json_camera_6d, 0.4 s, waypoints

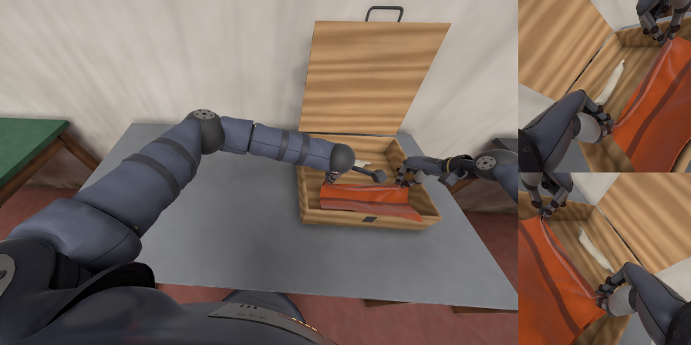R 484 32 629, 0 62 78, -37 -73 57, 0, tips 15 36 125, 25 49 125, 6 49 125, -11 43 56, -22 42 51. L 248 22 640, 0 62 79, -48 69 -54, 0, tips 15 -37 125, 24 -48 125, 3 -46 125, -10 -43 56, -22 -42 51. Base. Head 15 52. Camera 1436, 0 -62 -79
{"right": {"position": [0.484, 0.032, 0.629], "rotation": [-0.928, 0.290, -0.233, -0.372, -0.729, 0.574], "gripper": 0.000, "thumb": [0.015, 0.036, 0.125], "index": [0.025, 0.049, 0.125], "middle": [0.006, 0.049, 0.125], "ring": [-0.011, 0.043, 0.056], "little": [-0.022, 0.042, 0.051]}, "left": {"position": [0.248, 0.022, 0.640], "rotation": [0.879, 0.377, -0.292, -0.477, 0.690, -0.544], "gripper": 0.000, "thumb": [0.015, -0.037, 0.125], "index": [0.024, -0.048, 0.125], "middle": [0.003, -0.046, 0.125], "ring": [-0.010, -0.043, 0.056], "little": [-0.022, -0.042, 0.051]}, "base": [0.000, 0.000, 0.000], "head": [0.260, 0.907]}

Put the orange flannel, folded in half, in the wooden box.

{"right": {"position": [0.486, 0.022, 0.699], "rotation": [-0.929, 0.292, -0.229, -0.371, -0.732, 0.572], "gripper": 0.000, "thumb": [0.017, 0.055, 0.118], "index": [0.021, 0.039, 0.121], "middle": [0.005, 0.041, 0.121], "ring": [-0.011, 0.044, 0.056], "little": [-0.021, 0.042, 0.051]}, "left": {"position": [0.251, 0.013, 0.709], "rotation": [0.879, 0.376, -0.293, -0.477, 0.693, -0.541], "gripper": 0.001, "thumb": [0.017, -0.057, 0.117], "index": [0.021, -0.039, 0.121], "middle": [0.005, -0.039, 0.121], "ring": [-0.011, -0.043, 0.056], "little": [-0.021, -0.041, 0.051]}, "base": [0.000, 0.000, 0.000], "head": [0.259, 0.905]}
